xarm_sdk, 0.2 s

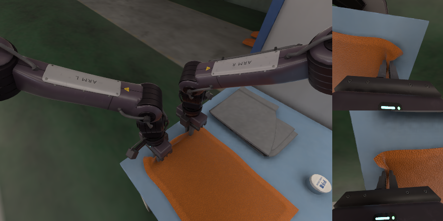R 510 -95 15, -5 -4 -100, -72 -69 6, 8. L 399 31 15, -4 -5 -100, 72 69 -6, 7. Base. Head 0 49. Camera 133 1 578, 66 0 -75, 0 -100 0
right.set_servo_cartesian([509.5, -94.9, 14.9, 176.6, 0.2, -46.2])
right.set_gripper_position(62)
left.set_servo_cartesian([399.1, 30.9, 14.6, -176.5, 0.6, 133.5])
left.set_gripper_position(54)
base.move(0.0, 0.0, 0.0)
head.move(0.0, 48.8)

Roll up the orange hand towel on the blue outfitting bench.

right.set_servo_cartesian([507.0, -97.4, 11.2, 176.4, 0.2, -46.2])
right.set_gripper_position(57)
left.set_servo_cartesian([396.1, 29.5, 12.0, -176.4, 0.4, 133.5])
left.set_gripper_position(59)
base.move(-0.2, -0.1, 0.0)
